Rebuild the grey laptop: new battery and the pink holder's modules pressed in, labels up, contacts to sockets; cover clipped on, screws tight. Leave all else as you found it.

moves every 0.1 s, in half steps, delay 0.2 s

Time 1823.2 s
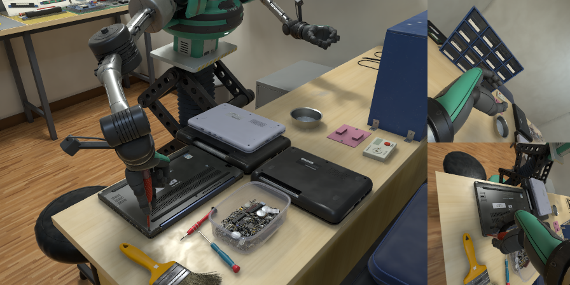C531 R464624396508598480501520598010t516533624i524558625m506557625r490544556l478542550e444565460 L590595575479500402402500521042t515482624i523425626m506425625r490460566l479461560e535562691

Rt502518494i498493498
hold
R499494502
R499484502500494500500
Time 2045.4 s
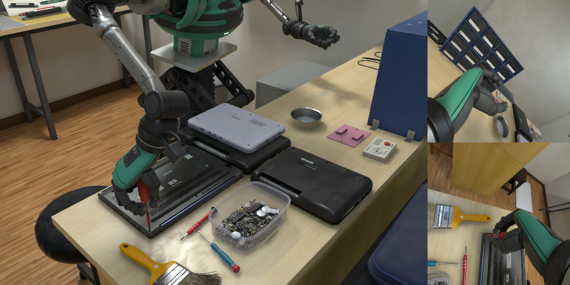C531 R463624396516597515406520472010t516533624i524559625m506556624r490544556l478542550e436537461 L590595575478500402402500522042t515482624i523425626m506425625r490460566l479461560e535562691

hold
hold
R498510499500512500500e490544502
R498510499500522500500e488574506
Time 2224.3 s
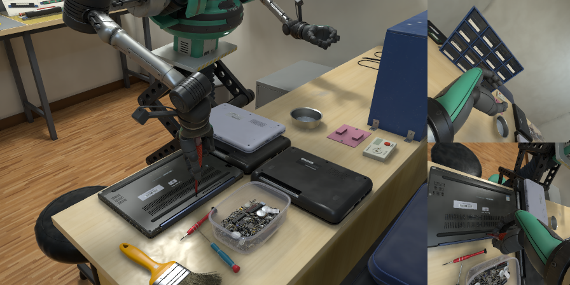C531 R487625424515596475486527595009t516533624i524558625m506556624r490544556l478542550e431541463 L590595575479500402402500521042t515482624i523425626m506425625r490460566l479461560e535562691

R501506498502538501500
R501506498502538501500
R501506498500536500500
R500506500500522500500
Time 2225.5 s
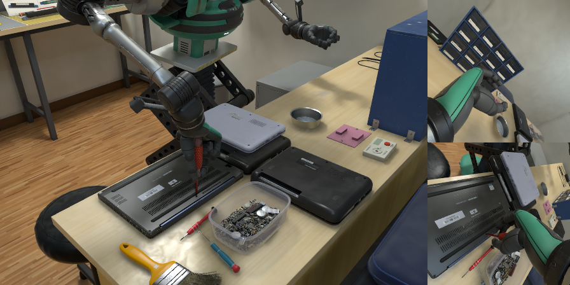C531 R488625423501596471532527591010t516533624i524558625m506556624r490544556l478542550e429537465 L590595575479500402402500521042t515482624i523425626m506425625r490460566l479461560e535562691

R500504497500538500500
R500504497500538500500
R500504497500538500500
R500504497502538501500
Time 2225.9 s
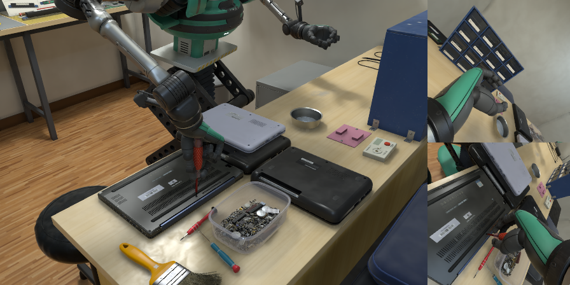C531 R488625423493596471555528579009t516533624i524558625m506556624r490544556l478542550e428534466 L590594575479500402402500521042t515482624i523425626m506425625r490460566l479461560e535562691

R500504497502538501500
R500504497500538500500e492492507
R500504497500538500500i497489496m500496499
R500504497500538500500
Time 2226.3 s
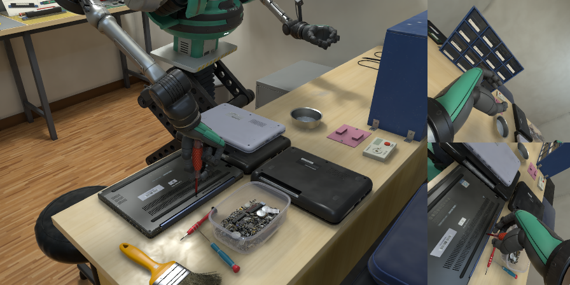C531 R488625422485596475575528561009t516533624i524558625m506556624r490544556l478542550e427531467 L590594575479500402402500521042t515482624i523425626m506425625r490460566l479461560e535562691

R500504497500538500500
R500506497500534500500
R498506499500522500500
hold
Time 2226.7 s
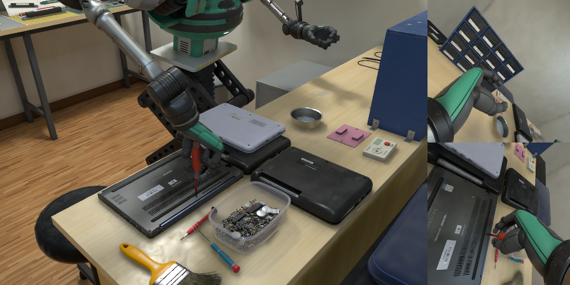C531 R487625422479595479588528538010t516533624i524558625m506556625r490544556l478542550e426529469 L590595575479500402402500521042t515482624i523425626m506425625r490460566l479461560e535562691

hold
R498492499
R497482500500492500500
R499482502498456499500
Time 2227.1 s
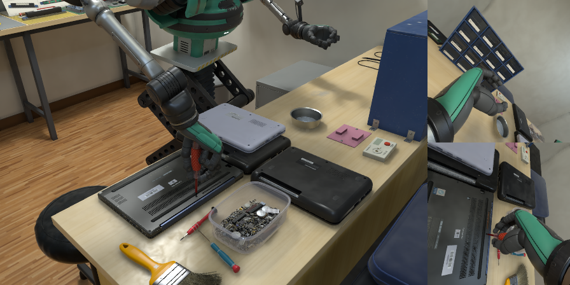C531 R487625422477595481592528529010t516533624i523558625m506556625r490544556l478542550e426527469 L590594575479500402402500521042t515482624i523425626m506425625r490460566l479461560e535562691

R497492503497414500500
R496498505499394502500
R496500502500390500500
R494500501500388500500
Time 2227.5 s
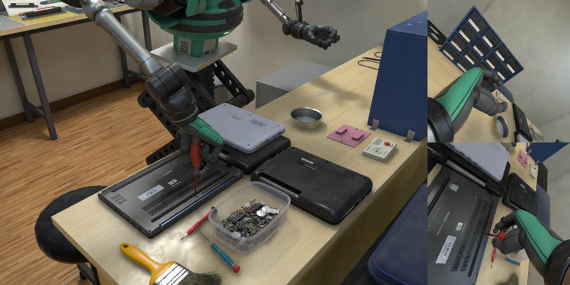C531 R487623422484595474578528556010t516533624i523558625m506556625r490544556l478542550e426529469 L590594575479500402402500521042t515482624i523425626m506425625r490460566l479461560e535562691

R493500499499388502500
R493500499499390502500
R491500498499390502500
R493500497499388502500
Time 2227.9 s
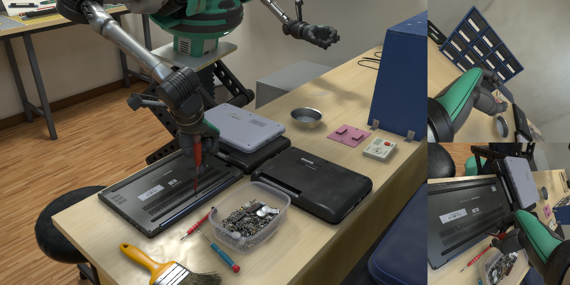C531 R487623422507595471514528595010t516533624i523558625m506556625r490544556l478542550e429537465 L590594575479500402402500521042t515482624i523425626m506425625r490460566l479461560e535562691

R493500497499388502500
R495500496499390502500
R497500495497390500500
R497500495497390500500
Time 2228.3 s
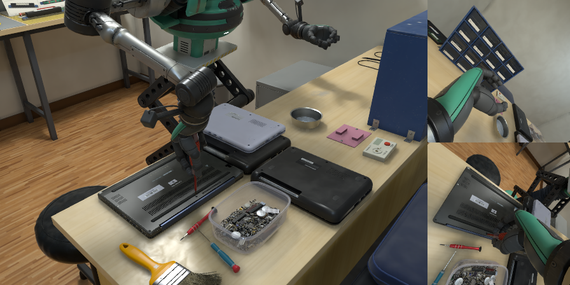C531 R486623422527595485441528576010t516533624i523558625m506556625r490544556l478542550e432543463 L590594575479500402402500521042t515482624i523425626m506425625r490460566l479461560e535562691

R498498493499390502500
R499500494499390502500
R499500494499390502500e488480508
R501498496500390500500
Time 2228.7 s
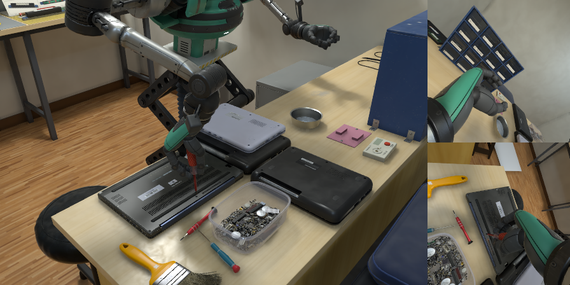C531 R486623422529595509405529510010t516533624i523558625m506556625r490544556l478542550e432542463 L590594575479500402402500521042t515482624i523425626m506425625r490460566l479461560e535562691

R504498495500390500500
R503500497497390500500
R504500498498390499500
R506500499500390500500
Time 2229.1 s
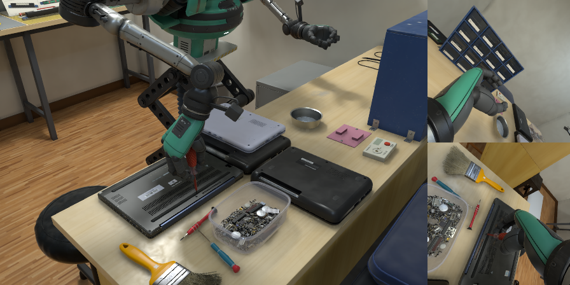C531 R485623421514595528427529438010t516533624i523558625m506556625r490544556l478542550e429537465 L590594575479500402402500521042t515482624i523425626m506425625r490460566l479461560e535562691

R506500502500390500500
R505500504498390499500
R505500504498398499500e486474520
R502500501498434499500
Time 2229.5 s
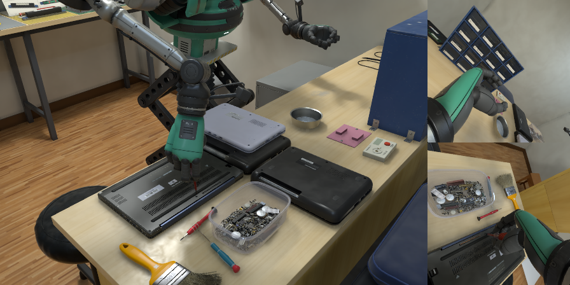C531 R485623421489595529494529404010t516533624i523558625m506556625r490544556l478542550e427528469 L590595575479500402402500521042t515482624i523425626m506425625r490460566l479461560e535562691

hold
Rt500516495
hold
R500500500
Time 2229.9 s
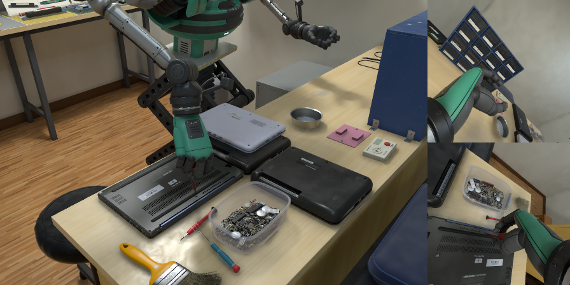C531 R485623421476595520541528413010t516533624i523558625m506556625r490544556l478542550e425525471 L590594575478500402402500522042t515482624i523425626m506425625r490460566l479461560e535562691

R503506500
R503510500
R503508500
R500504500
R500502500
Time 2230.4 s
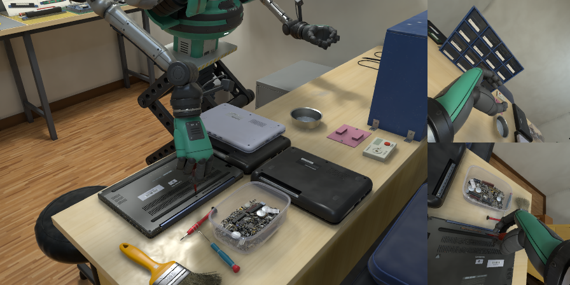C531 R486624421477595520540528413010t516533624i523558625m506556625r490544556l478542550e425526471 L590595575479500402402500521042t515482624i523425626m506425625r490460566l479461560e535562691

R500504500
hold
hold
R499502502500514500500
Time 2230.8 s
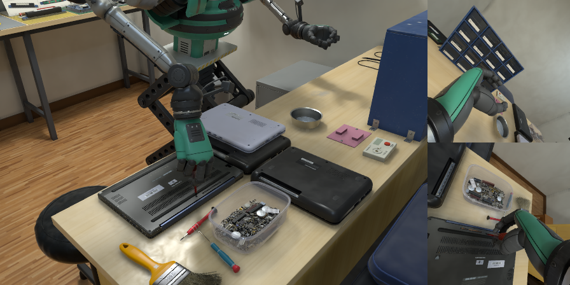C531 R486625421477595520540528413010t515533624i523558625m506556625r490544556l478542550e425526470 L590594575479500402402500521042t515482624i523425626m506425625r490460566l479461560e535562691

R497504500500530500500
R497504500500538500500
R497504500502538501500
R497504500502538501500
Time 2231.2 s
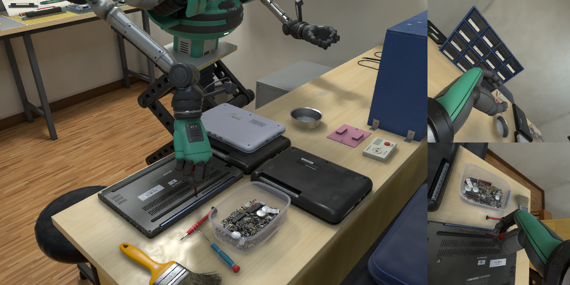C531 R486625421479595522531528409010t515533624i523558625m506556625r490544556l478542550e426527470 L590595575479500402402500521042t515482624i523425626m506425625r490460566l479461560e535562691

R497504500502538501500
R496504502500538500500
R496504502500540500500
R496504502502540501500
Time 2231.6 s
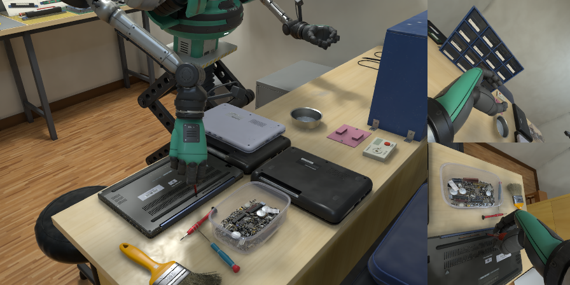C531 R486625421486595527505528404010t515533624i523558625m506556625r490544556l478542550e426529469 L590595575479500402402500521042t515482624i523425626m506425625r490460566l479461560e535562691

R497506500502538501500
R497506500502538501500
R497506503500538500500
R497506503500538500500
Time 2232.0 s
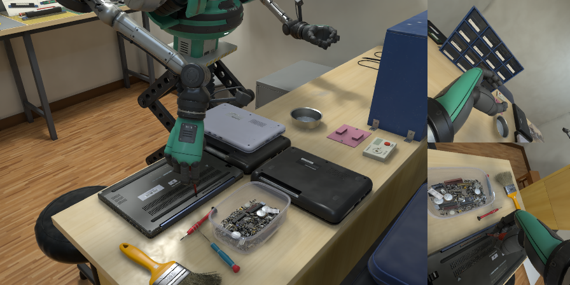C531 R485625422494595530479528406010t515533624i523558625m506556625r490544556l478542550e427531467 L590594575479500402402500521042t515482624i523425626m506425625r490460566l479461560e535562691

R499506502502536501500
R499506502502524501500
hold
hold
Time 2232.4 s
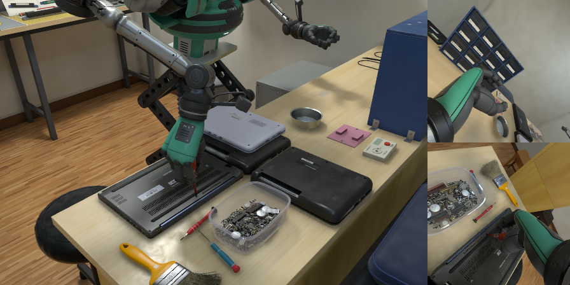C531 R485625422502595530455528415010t515532624i523558625m506556625r490544556l478542550e428534466 L590594575479500402402500521042t515482624i523425626m506425625r490460566l479461560e535562691

hold
R499506502500516500500
R499506502500530500500
R499506502503538500500
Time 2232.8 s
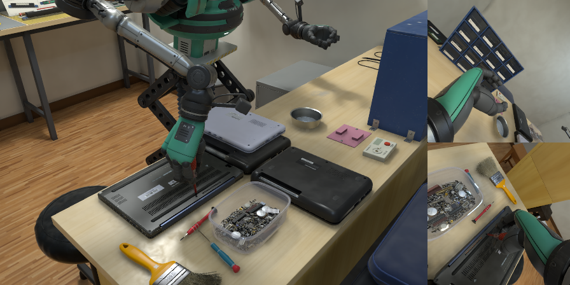C531 R485625422503595530451528417010t515533624i523558625m506556625r490544556l478542550e428534466 L590595575479500402402500521042t515482624i523425626m506425625r490460566l479461560e535562691

R499506502503538500500
R499506504502538501500
R499506504500538500500
R499506504500538500500
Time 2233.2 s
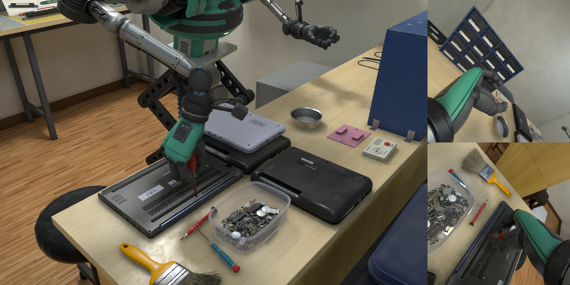C531 R485625422511595529433528432010t515533624i523558625m506556625r490544556l478542550e429536465 L590594575479500402402500521042t515482624i523425626m506425625r490460566l479461560e535562691

R499506502502538501500
R499506502502538501500
R500506503502538501500
R499506504500540500500
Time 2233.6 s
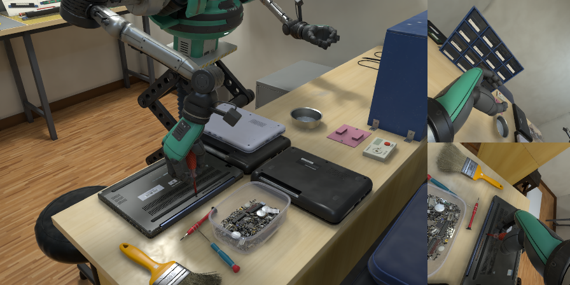C531 R485625423518595525417528452010t515533624i523558625m506556625r490544556l478542550e430539464 L590594575479500402402500521042t515482624i523425626m506425625r490460566l479461560e535562691

R499506504500540500500t500515495i498490496m500495497
R500506503503538500500
R500506503503536500500
R500506503502522501500
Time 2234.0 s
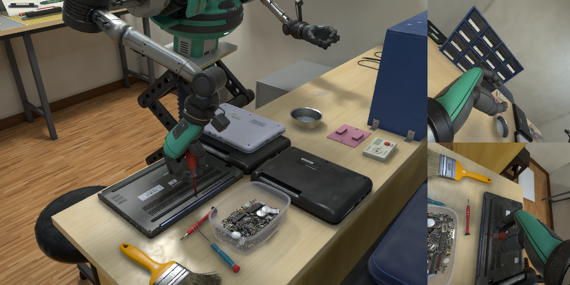C531 R485625423524595518407528477010t515533624i523558625m506556625r490544556l478542550e431541463 L590594575479500402402500521042t515482624i523425626m506425625r490460566l479461560e535562691

hold
R500506500500502500500
hold
hold
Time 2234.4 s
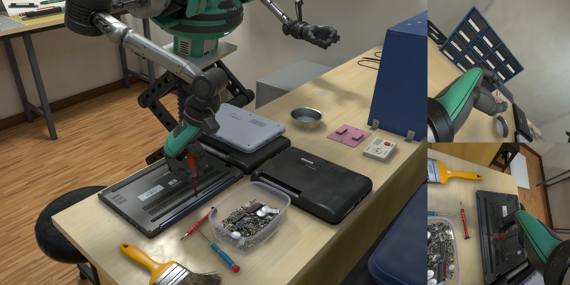C531 R485625423527595515404528493010t515532624i523558625m506556624r490544556l478542550e432543463 L590595575479500402402500521042t515482624i523425626m506425625r490460566l479461560e535562691

R500504500502516501500
R500504503502530501500
R500504503500538500500
R500504503500538500500
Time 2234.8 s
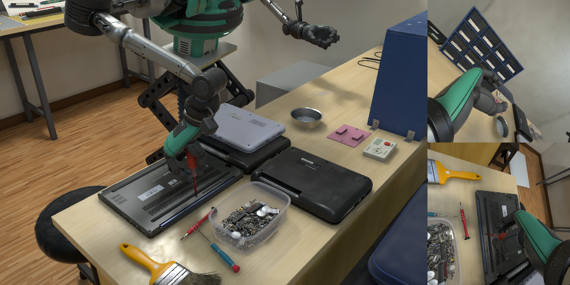C531 R485625423527595513404528498010t515532624i523558625m506556624r490544556l478542550e432543463 L590594575479500402402500521042t515482624i523425626m506425625r490460566l479461560e535562691

R500504503502538501500
R502504501503538500500
R502504501501538498500
R502504501500538500500
